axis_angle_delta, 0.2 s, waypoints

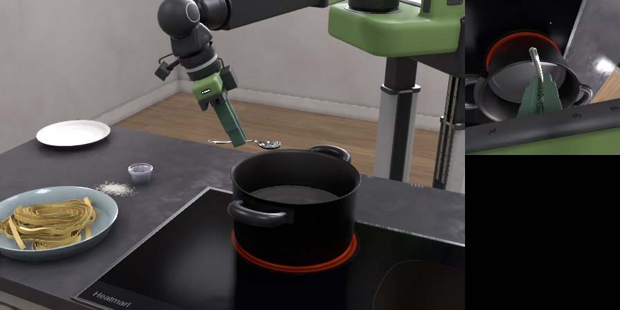R 636 540 192, -41 6 -91, -37 -92 10, 6. Camera 982 1586 624, -28 -88 -39, -95 31 0

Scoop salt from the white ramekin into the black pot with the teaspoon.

position: -1.7 2.2 -1.7; rotation: -0.33 -0.94 0.12 12.8; gripper: 0.0
